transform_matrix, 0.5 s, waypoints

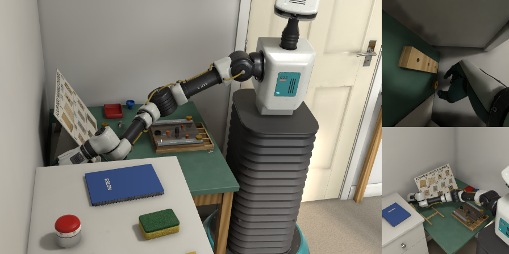R 329 -854 45, -36 -64 -68, 86 -51 2, 21, tips 15 22 125, 15 72 126, 6 43 74, -10 40 66, -22 39 59. Base. Camera 1619 -544 978, -87 10 -49, 8 99 6
matrix: 0.363 0.858 -0.364 0.329 0.574 -0.514 -0.637 -0.854 -0.734 0.022 -0.679 0.045; gripper: 0.021; thumb: 0.015 0.022 0.125; index: 0.015 0.072 0.126; middle: 0.006 0.043 0.074; ring: -0.010 0.040 0.066; little: -0.022 0.039 0.059
base: 0.000 0.000 0.000

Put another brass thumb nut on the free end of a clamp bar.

matrix: 0.364 0.861 -0.354 0.322 0.579 -0.507 -0.638 -0.868 -0.729 0.028 -0.684 0.025; gripper: 0.022; thumb: 0.016 0.021 0.125; middle: 0.006 0.044 0.073; little: -0.021 0.039 0.060
